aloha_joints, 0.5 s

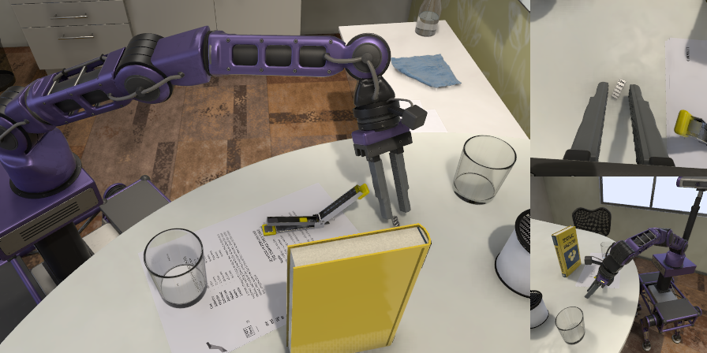R joints 57 58 11 30 -39 75 -120, 375 -671 29, -18 -53 -83, -95 31 1, 23. Torso joints 91. Camera -92 -895 605, 45 53 -72, 74 -67 -3
[0.991, 1.017, 0.199, 0.519, -0.674, 1.305, -2.093, 0.29, 0.091]

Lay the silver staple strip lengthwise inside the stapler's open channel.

[1.008, 1.043, 0.210, 0.492, -0.669, 1.286, -2.147, 0.29, 0.091]
